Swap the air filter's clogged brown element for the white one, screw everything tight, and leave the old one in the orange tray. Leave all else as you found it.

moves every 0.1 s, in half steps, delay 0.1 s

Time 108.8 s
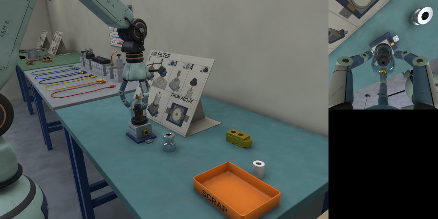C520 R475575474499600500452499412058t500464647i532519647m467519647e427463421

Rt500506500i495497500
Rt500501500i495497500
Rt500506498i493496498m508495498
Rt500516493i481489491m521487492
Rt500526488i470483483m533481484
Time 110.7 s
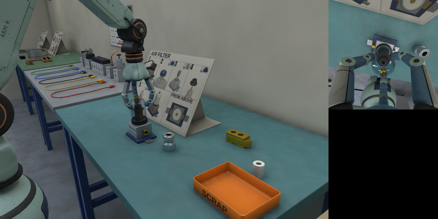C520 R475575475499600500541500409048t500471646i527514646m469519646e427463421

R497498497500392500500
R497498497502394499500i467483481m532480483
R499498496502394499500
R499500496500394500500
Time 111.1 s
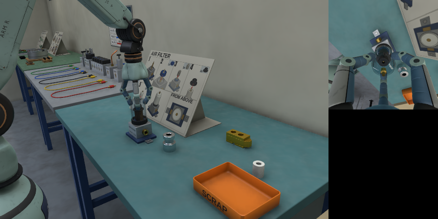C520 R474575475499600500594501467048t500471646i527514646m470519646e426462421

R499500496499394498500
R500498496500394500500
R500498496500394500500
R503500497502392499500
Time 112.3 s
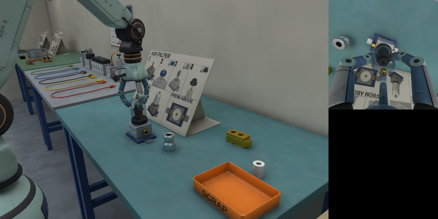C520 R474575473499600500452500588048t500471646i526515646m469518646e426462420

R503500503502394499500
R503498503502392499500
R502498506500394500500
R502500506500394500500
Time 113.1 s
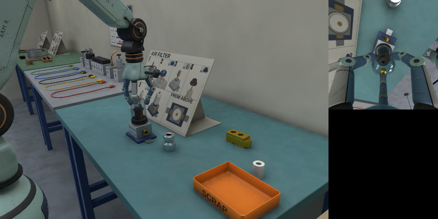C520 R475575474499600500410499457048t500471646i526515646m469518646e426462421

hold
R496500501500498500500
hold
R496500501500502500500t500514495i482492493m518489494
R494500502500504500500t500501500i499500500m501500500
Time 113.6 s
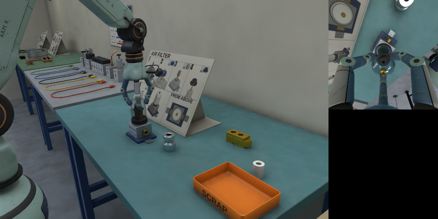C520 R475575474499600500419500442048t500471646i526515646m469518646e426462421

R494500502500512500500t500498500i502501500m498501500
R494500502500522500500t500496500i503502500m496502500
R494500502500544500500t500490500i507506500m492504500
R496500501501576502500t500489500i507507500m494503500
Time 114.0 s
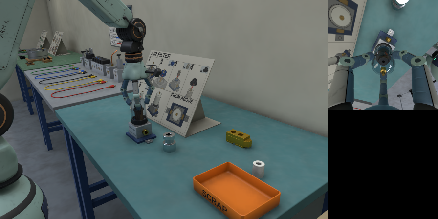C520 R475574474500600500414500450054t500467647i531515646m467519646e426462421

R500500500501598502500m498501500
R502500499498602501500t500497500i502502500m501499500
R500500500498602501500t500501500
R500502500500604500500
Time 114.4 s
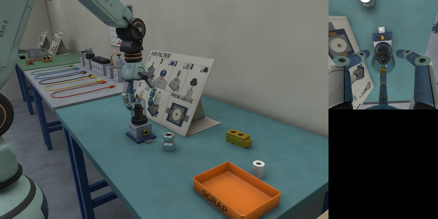C520 R474574474499600500401499514070t500457647i537521646m463522647e426462421

R500500500500606500500
R500500500500606500500
R500500500500604500500
R500500500501604502500
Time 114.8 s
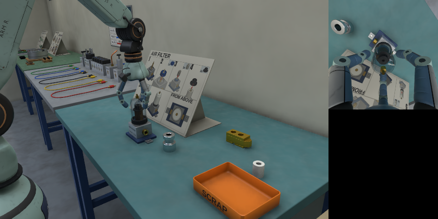C520 R474574474500600500441500581068t500458647i536521646m463521647e426462421

R500500500501604502500
R500500500500602500500
R500500500500604500500
R500500500500604500500
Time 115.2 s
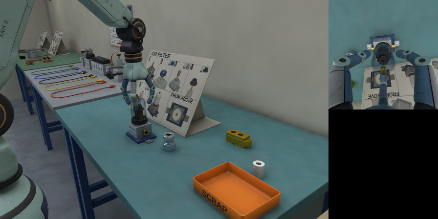C520 R474574474499600500507500600068t500458647i536521646m464521647e426462421

R500500500500604500500
R500500500501604502500
R500500500501604502500
R500500500500606500500
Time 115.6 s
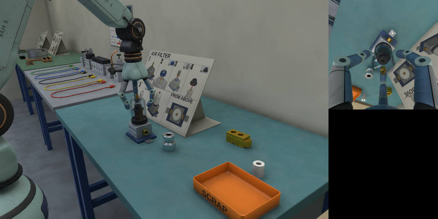C520 R474574474499600500582500557068t500458647i536521646m464521647e426462421

R500500500500604500500
R500500500500604500500
R500500500500604500500
R500500500500602500500
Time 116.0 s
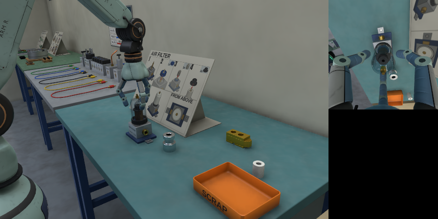C520 R474574474500600500598500481068t500458647i536521646m464521647e426462421

R500500500501602502500
R500500500501604502500
R500500500500580500500
R500500500500538500500
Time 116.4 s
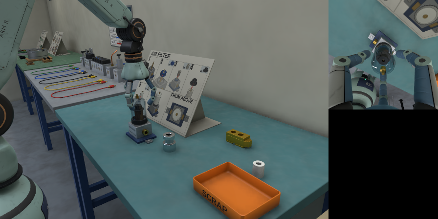C520 R474574474499600500555501417068t500458647i536521646m464521647e426462421

hold
hold
R500500500500496500500t500505500i496498500m504498500
R500500500500492500500
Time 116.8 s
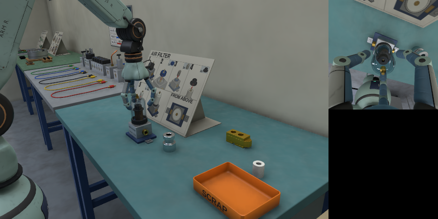C520 R474574474499600500540501409068t500458647i536521646m464521647e426462421

R500500500500484500500t500505500i496498500m504498500
R500500500500470500500t500505500i496498500m504497500
R500500500499440498500t500505500i496497500m504497500
R500500500499412498500t500505500i496497500m504497500
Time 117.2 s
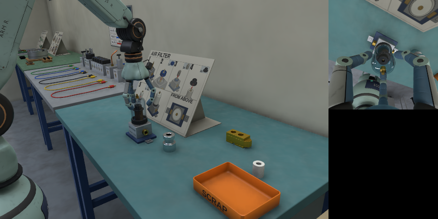C520 R474574474499600500553501415058t500464647i532519647m468519647e426462421

R500500500500398500500t500501500i496497500m505498500
R500500500500394500500t500502500i499499500m501500500
R499500498500394500500t500512496i487493495m514493495
R499500498500396500500t500523491i475486488m526486488
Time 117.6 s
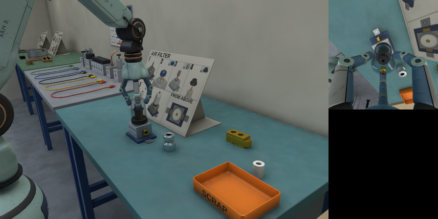C520 R474574474500600500596500472052t500466647i530517647m470517647e426462421

R502500499500396500500t500529487i467481481m534481481
R502498499500396500500
R502498499500396500500t500527488
R502498499500396500500
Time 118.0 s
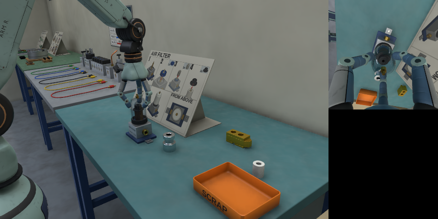C520 R474574474499600500587501549048t500469646i528516646m472516646e426462421

R500498500500396500500m532481482
R501498502502396499500
R501498502502396499500
R501498502500396500500
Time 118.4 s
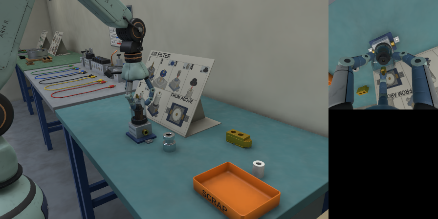C520 R474574474499600500536501593048t500469646i528516646m471516646e426462421

R501498502500396500500
R501498502500396500500
R501498502502396499500
R501498502502396499500
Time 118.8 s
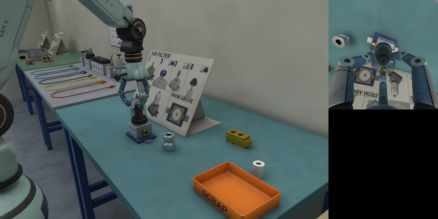C520 R474574474499600500458500591048t500469646i528516646m471516646e426462421

R498498501499396498500
R498498501499396498500
R498498501500396500500
R498498501500396500500
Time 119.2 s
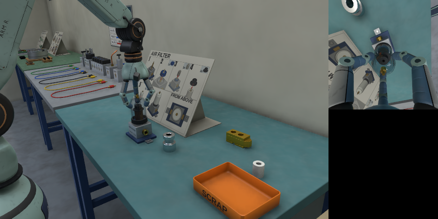C520 R474574474500600500403500524048t500468646i528516646m471516646e426462421

R498498501500396500500
R498498501500402500500
R498498501500440500500
Ri468483483
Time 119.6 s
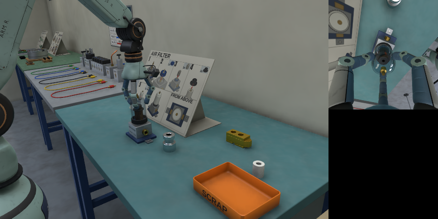C520 R475574474500600500414500449048t500469646i528516646m471516646e426462421

hold
hold
R497498499501504502500t500514495i483491493m518490493
R497498499501508502500t500499500i500499500m501500500
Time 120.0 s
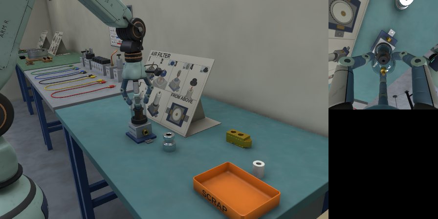C520 R475574474500600500419500442048t500469646i528516646m471516646e426462421

R498498501500518500500t500498500i502501500m498501500
R498498501500532500500t500496500i503502500m496502500
R500500500500560500500i502503500
R500500500500588500500
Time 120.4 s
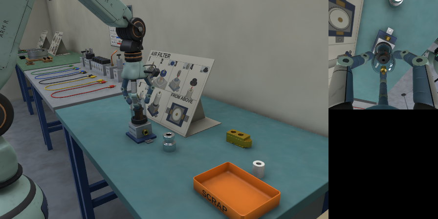C520 R474574474499600500409499459055t500465646i532517646m469518646e426462421

R500500500500602500500t500499500
R499500498500606500500t500498500
R500500500500606500500
R500500500501602502500i501501500m499501500
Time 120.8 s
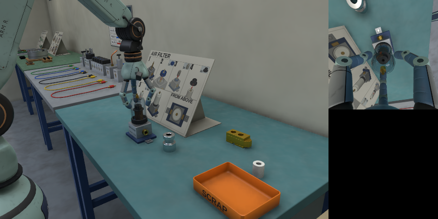C520 R474574474500600500406500534058t500463646i532518646m467518646e426462420

R500502500501602502500
R500502500498604501500
R500500500498604501500
R500500500500604500500
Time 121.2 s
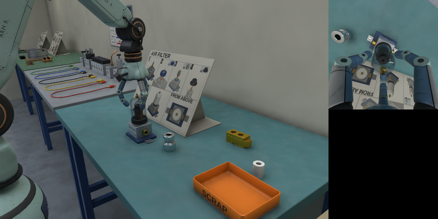C520 R474574474500600500458500591060t500462646i533519646m467519646e426462420

R500500500500604500500
R500500500501604502500
R500500500501606502500
R502500499500602500500
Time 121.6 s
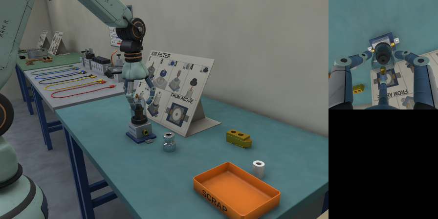C520 R474574474499600500527500596061t500462646i533519646m467519646e426462421

R500500500500604500500
R500500500500604500500
R500500500500604500500
R500500500500604500500
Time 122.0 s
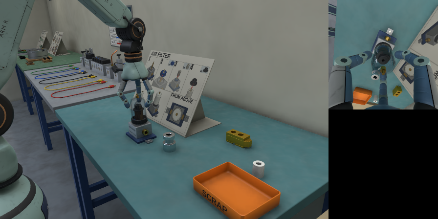C520 R474574474500600500592500540061t500462646i533519646m467519646e426462420

R500500500500604500500
R500500500500604500500
R500500500501604502500
R500500500501604502500
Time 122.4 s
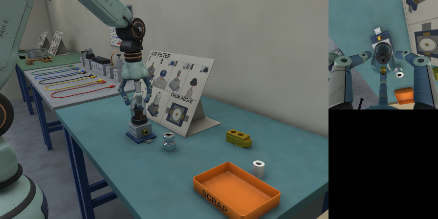C520 R474574474500600500593500462061t500462646i533519646m467519646e426462421

R500500500500604500500
R500500500500596500500
R500500500500560500500
R500500500500520500500
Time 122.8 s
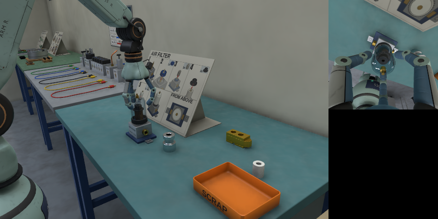C520 R474574474499600500544501410061t500462646i533519646m467519646e426462421

hold
hold
R500500500500496500500t500504500i497498500m504498500
R500500500500492500500
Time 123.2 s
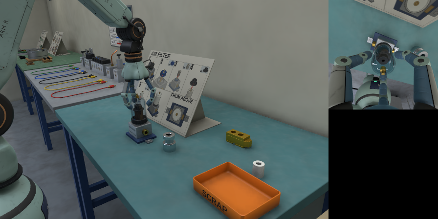C520 R474574474499600500541501409061t500462646i533519646m467519646e426462420

R500500500500484500500t500504500m504498500
R500500500500470500500t500504500i497498500m504498500
R500500500500438500500t500501500i497498500m499500500
R500498500500410500500t500499500
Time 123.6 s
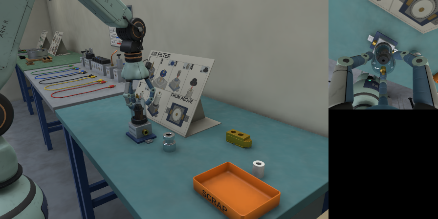C520 R474574474499600500558501418053t500466646i530518646m470517647e426462421

R500500500500400500500t500509497i489493496m512493496
R500500500500396500500t500520493i477486490m525486489
R499500498500396500500t500529488i469481483m534481482
R500498500502396499500t500527489
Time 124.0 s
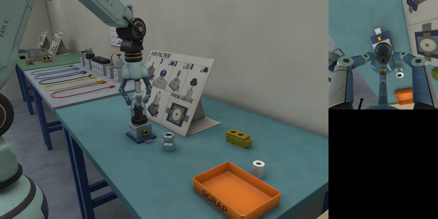C520 R474574474499600500596501471050t500467646i528517646m471516646e426462421

R500498500502396499500m532483483
R500498500499394498500i470481483
R500498500499396498500i470480483
R500498500500396500500
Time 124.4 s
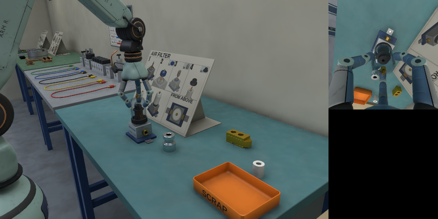C520 R474574474500600500582501557048t500468646i527517646m471515646e426462420

R500498500500394500500
R500498500500396500500
R500498500500396500500
R500498500502396499500
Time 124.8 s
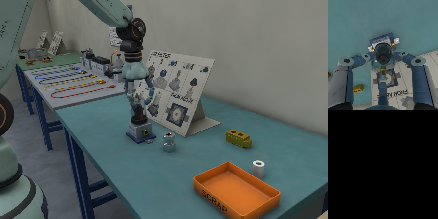C520 R474574474499600500516501599048t500468646i527517646m472515646e426462421

R500498500502396499500
R500498500500396500500
R500498500500396500500
R500498500500394500500
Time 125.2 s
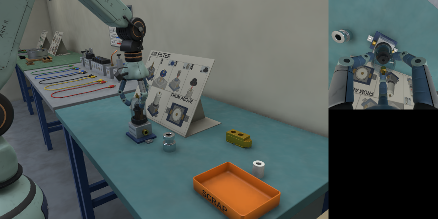C520 R474574474499600500441500581048t500468646i528517646m472515646e426462421

R500498500502396499500i471479483
R500498500502396499500
R500498500500394500500
R500498500500394500500
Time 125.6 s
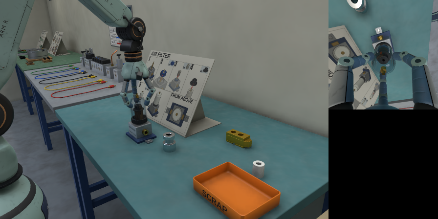C520 R474574474499600500401499514048t500468646i528516646m472516646e426462420

R500498500500396500500
R500498500500404500500
R500498500500440500500
R499498498502480499500
